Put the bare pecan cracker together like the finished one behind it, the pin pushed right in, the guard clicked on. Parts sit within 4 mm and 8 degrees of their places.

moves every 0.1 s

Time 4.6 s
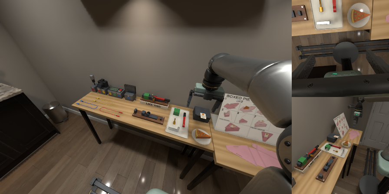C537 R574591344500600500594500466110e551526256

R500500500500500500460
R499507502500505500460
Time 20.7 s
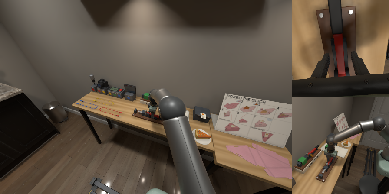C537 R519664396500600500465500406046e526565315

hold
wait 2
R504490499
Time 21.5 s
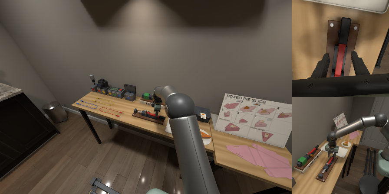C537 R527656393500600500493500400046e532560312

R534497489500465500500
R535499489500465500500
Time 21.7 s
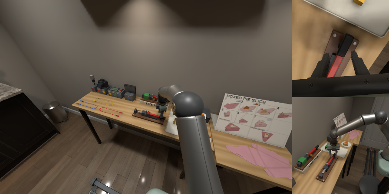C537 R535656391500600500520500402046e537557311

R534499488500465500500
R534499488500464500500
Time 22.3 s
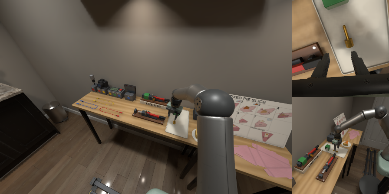C537 R558656384500600500585500447046e554551306

R523509493500476500500
R512514496500486500500
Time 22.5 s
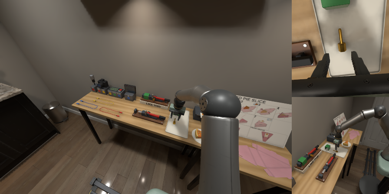C537 R562658382500600500592500462046e558551305

R505514498
R501509499
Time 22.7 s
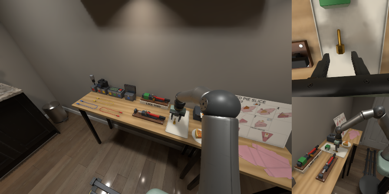C537 R563661382500600500593500463046e559552306

hold
R500500500
hold
R500501500
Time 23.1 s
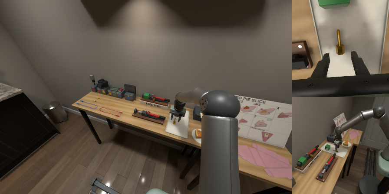C537 R563661382500600500593500463046e559553306

R500507500
R500514500
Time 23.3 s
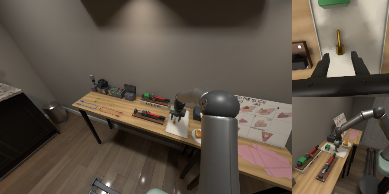C537 R563662382500600500593500463046e559553307

R500518500
R500519500500499500500
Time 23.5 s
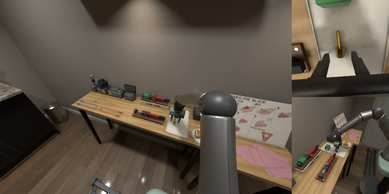C537 R563666382500600500593500463046e559555308

R500516500
R500511501
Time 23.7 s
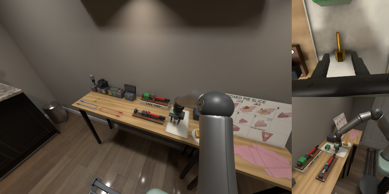C537 R563670382500600500593500463046e560557310

R500506500
hold
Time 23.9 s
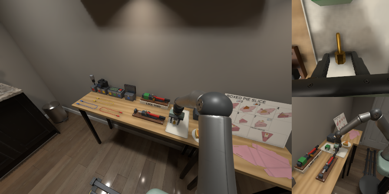C537 R563672382500600500593500463046e560557311

hold
R500499500500500500463
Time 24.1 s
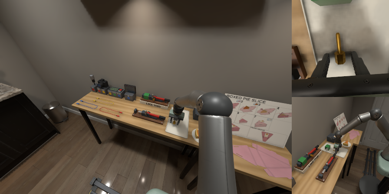C537 R563672382500600500593500463046e560557311

hold
hold
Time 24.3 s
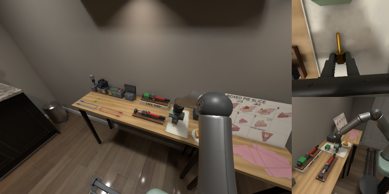C537 R563672382500600500593500463021e560557311

hold
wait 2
R499487500
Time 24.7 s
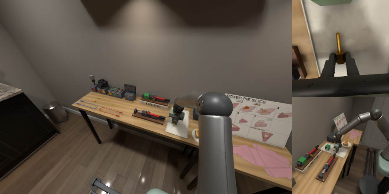C537 R563672382500600500593500463021e560557311

R496473500
R485464500
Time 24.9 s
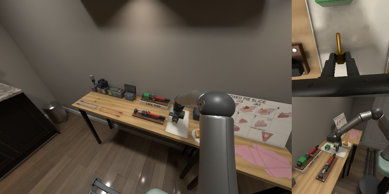C537 R562666382500600500593500463021e559555308

R473463500
R459474499
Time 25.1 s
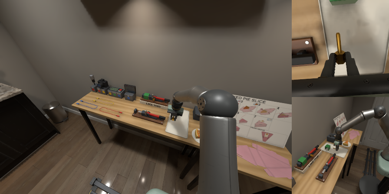C537 R556658382500600500593500463021e556551305

R450488499
R446497499500499500500
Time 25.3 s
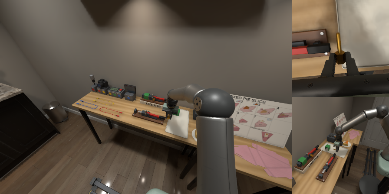C537 R545655382500600500593500463021e551550304

R445500499
R445501499
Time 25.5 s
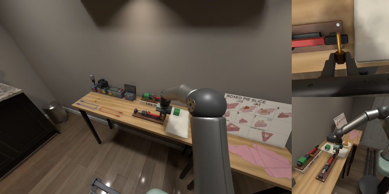C537 R533654381500600500593500464021e545550304

R445501500
R445500499500499501500
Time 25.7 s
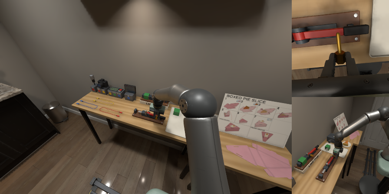C537 R521655381500600500593500464021e540551305

R448502499
R458510501500499500500
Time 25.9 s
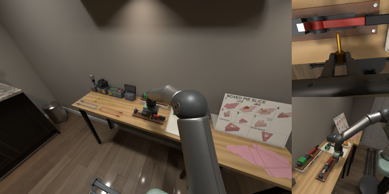C537 R509655381500600500594500465021e535553306

R470518503
R485519505
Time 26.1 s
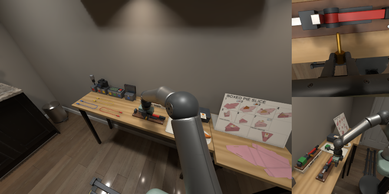C537 R502659381500600500594500466021e531556308

R496517504
R501510502
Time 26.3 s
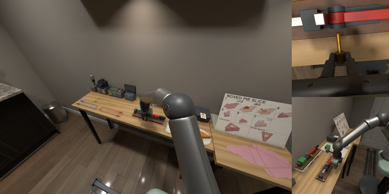C537 R501663382500600500594500465021e530558310

hold
hold
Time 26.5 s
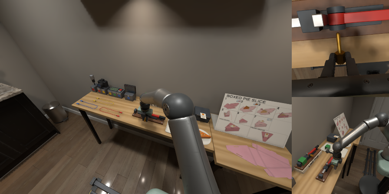C537 R501664383500600500594500466021e530558311

hold
R502500504
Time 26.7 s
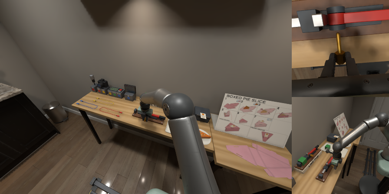C537 R501664383500600500594500466021e530558311

R504500509
R505500511
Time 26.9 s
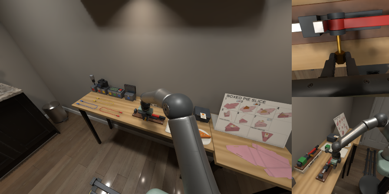C537 R502664385500600500594500465021e530560312

R504500510
R504500511
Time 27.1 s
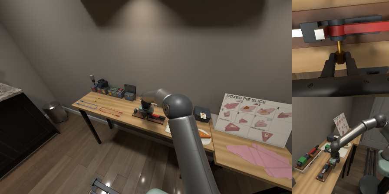C537 R503664387500600500594500465021e531561313

R504500512
R504500512
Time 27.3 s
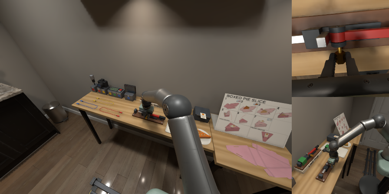C537 R504664390500600500594500466021e531563314

R504500511
R504500509
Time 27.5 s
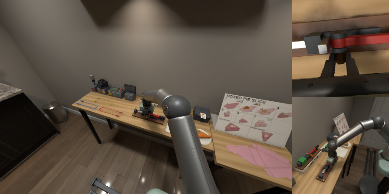C537 R505664392500600500594500466021e531565316

R503499506
R501499503
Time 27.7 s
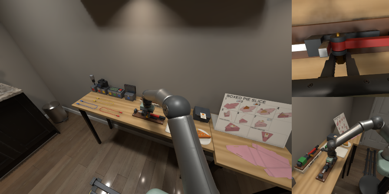C537 R505664393500600500594500466021e531565316

hold
hold
R500500501500500500530
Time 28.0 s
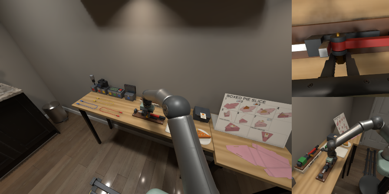C537 R505664393500600500594500466021e531566317

hold
hold
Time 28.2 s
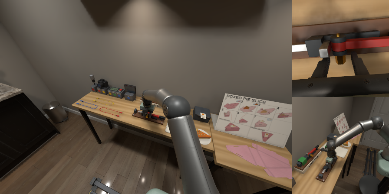C537 R505664394500600499594500466051e531566317

hold
hold
hold
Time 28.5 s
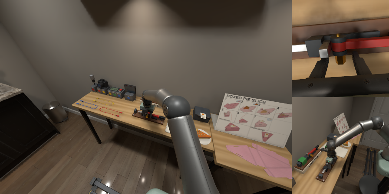C537 R505664394500600499594500466051e531566317

R500488500
R500474500
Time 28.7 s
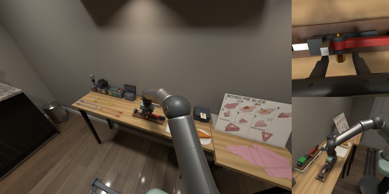C537 R505660394500600500594500466051e531565316

R501460500
R505456501500502500525
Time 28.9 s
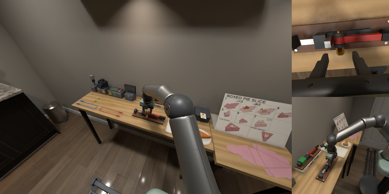C537 R506651394500600500594500465051e532562314

R520470505500513500500
R538490509500526500500
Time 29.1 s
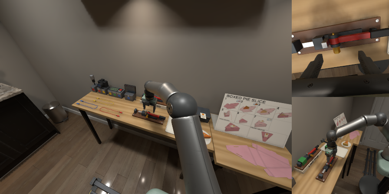C537 R511645395500600500588500453076e534559312

R548502512500532500500
R550506512500533500500
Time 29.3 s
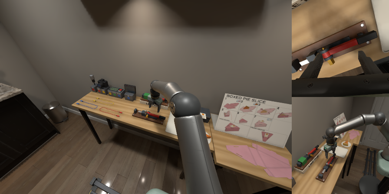C537 R522646398500600500573500432076e537559313

R550508512500534500500
R551508512500534500500
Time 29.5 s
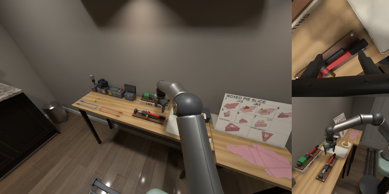C537 R534648401500600500553500415076e540561314

R550508512500533500500
R551508513500533500500
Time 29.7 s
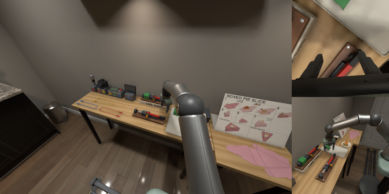C537 R545650403500600500529500404076e543563317

R551508512500533500500
R550508512500533500500
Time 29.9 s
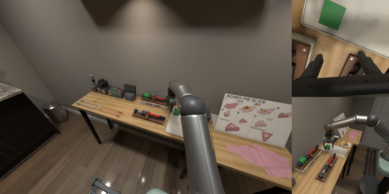C537 R556652406499600500504500400076e547567319

R547508511500532500500
R542507510500528499500
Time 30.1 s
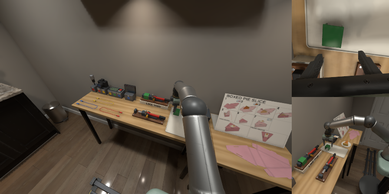C537 R567653409499600499480499402076e551571322

R531504507500521499500
R520503505501513500500
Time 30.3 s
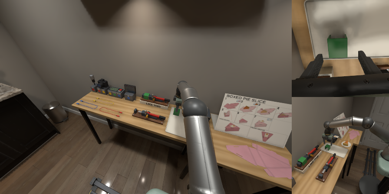C537 R573654410500600499466499406076e554575324

R509501503501506500500
hold
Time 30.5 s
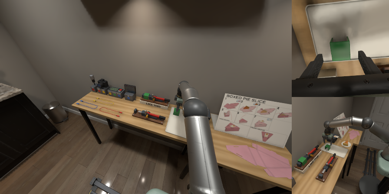C537 R574654411500600500463500407076e555576324

hold
hold
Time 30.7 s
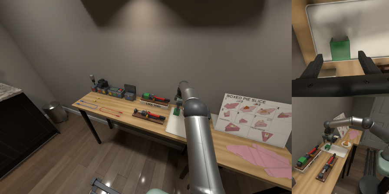C537 R574654411500600500463500407076e555576324

R500508500
R500517500
